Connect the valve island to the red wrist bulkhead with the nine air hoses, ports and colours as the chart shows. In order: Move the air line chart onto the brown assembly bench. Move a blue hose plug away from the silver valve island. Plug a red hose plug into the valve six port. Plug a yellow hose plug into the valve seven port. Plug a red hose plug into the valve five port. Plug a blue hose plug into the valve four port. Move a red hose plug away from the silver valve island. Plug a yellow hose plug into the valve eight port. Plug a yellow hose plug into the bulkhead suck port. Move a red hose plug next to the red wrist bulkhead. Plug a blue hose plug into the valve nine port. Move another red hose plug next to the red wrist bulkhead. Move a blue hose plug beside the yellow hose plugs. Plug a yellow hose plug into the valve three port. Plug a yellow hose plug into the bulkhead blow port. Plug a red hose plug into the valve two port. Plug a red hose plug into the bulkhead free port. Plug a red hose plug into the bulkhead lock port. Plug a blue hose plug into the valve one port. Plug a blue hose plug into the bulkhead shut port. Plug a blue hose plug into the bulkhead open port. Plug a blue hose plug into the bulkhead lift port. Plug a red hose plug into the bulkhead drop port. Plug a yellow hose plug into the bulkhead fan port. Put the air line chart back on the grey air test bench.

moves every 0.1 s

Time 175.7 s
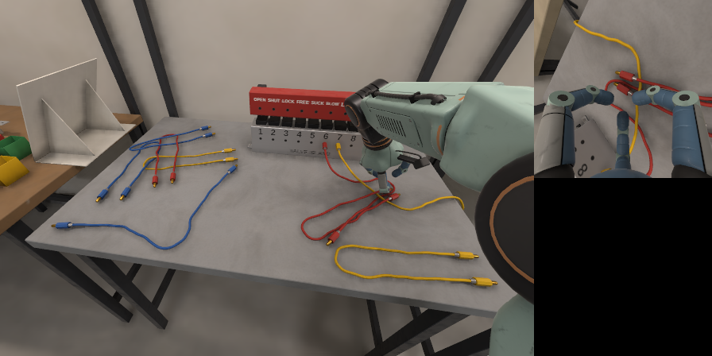C542 R579600358548587508413549493028t500478633i519511632m481511633e549529267

R514509506499514509500
R514509506499513508500
R514509505500513509500
R513509505500513509500
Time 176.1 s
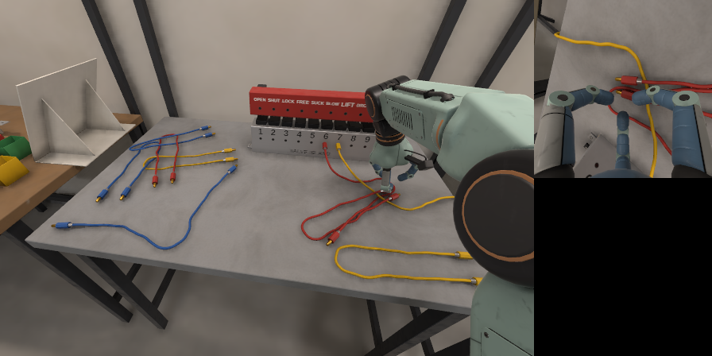C542 R585604360536593498407536512028t500478633i519511632m481511633e553535274

R514509505499513509500
R513510505499512508500
R508513503500507505500
R502516501
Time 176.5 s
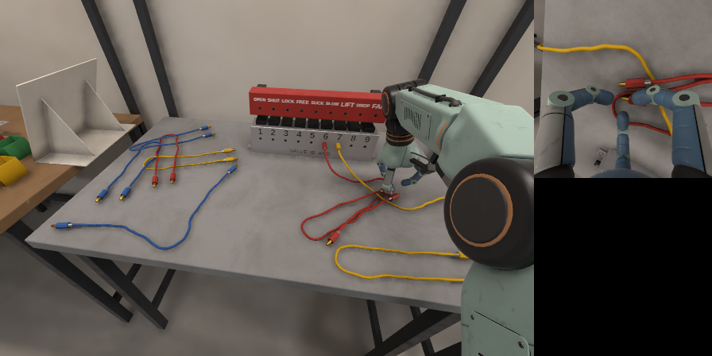C542 R589609361526596493407527524028t500478633i519511632m481511633e557542280

R499514500
R500510501
R499505504
R497501507
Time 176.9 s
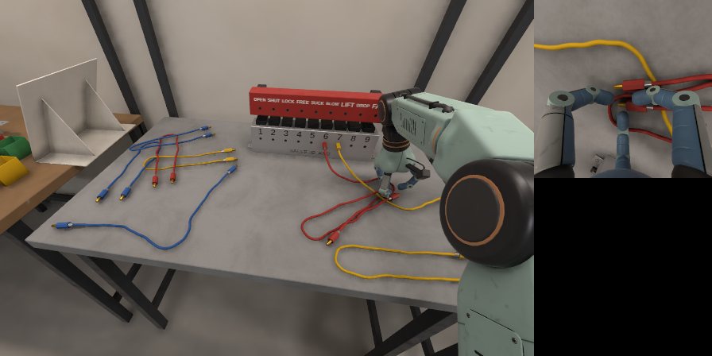C542 R588613363527596493407527524028t500478633i519511632m481511633e557543281

R496500509
R496501508
R497500507
R497500506500499499500
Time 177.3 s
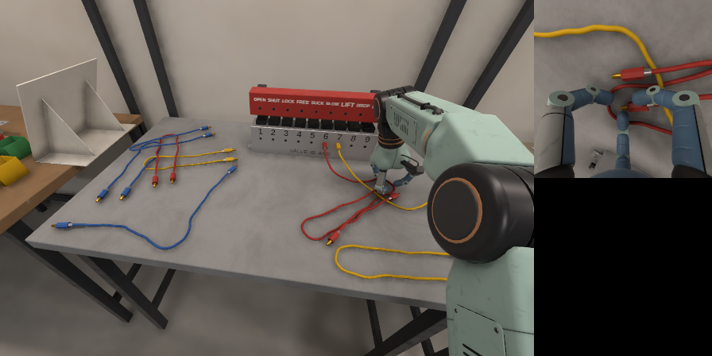C542 R587613366527596493407528524028t500478633i519511632m481511633e557546284

R497500504500493498500
R497499501501487497500
R497498499501484496500
R496499499501483496500
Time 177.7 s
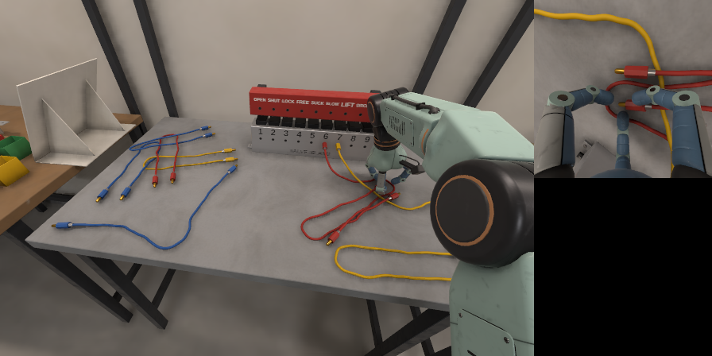C542 R586613367532595500405532505028t500478633i519511632m481511633e555543282

R496499500501483496500
R496498500500484496500
R497499500500484496500
R497499500501483496500
